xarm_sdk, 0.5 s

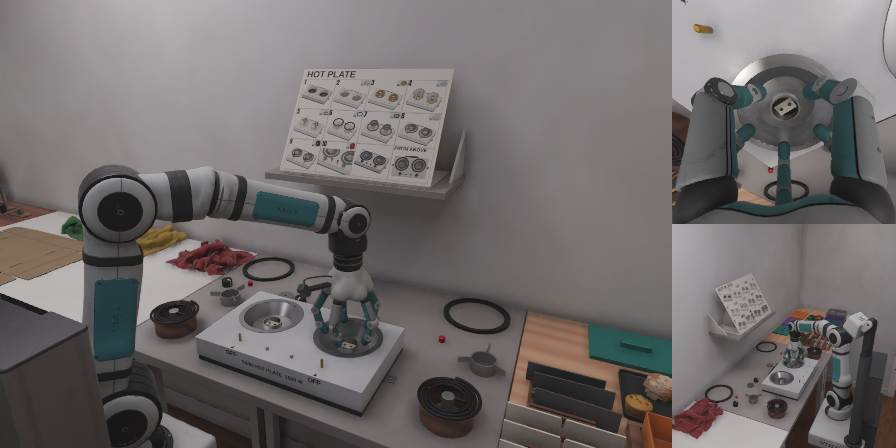R 435 -265 79, 1 0 -100, 100 0 1, 79, tips 0 -46 147, 45 -14 146, 29 39 147, -28 38 147, -46 -15 146. Base. Camera -315 -622 609, 84 43 -33, 45 -89 -1
arm.set_servo_cartesian([435.4, -264.8, 78.6, 179.7, 0.0, 89.8])
arm.set_gripper_position(422)
arm.move_thumb(0.0, -45.9, 146.7)
arm.move_index(45.3, -14.4, 146.3)
arm.move_middle(28.7, 39.5, 146.5)
arm.move_ring(-27.7, 38.2, 146.5)
arm.move_little(-45.7, -14.8, 146.4)
base.move(0.0, 0.0, 0.0)

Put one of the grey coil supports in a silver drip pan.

arm.set_servo_cartesian([435.6, -264.7, 104.8, 179.7, 0.0, 89.8])
arm.set_gripper_position(499)
arm.move_thumb(0.0, -54.0, 146.9)
arm.move_index(51.0, -16.6, 146.2)
arm.move_middle(32.6, 44.3, 146.4)
arm.move_ring(-31.2, 43.3, 146.4)
arm.move_little(-50.8, -16.5, 146.2)
base.move(0.0, -0.1, 0.0)
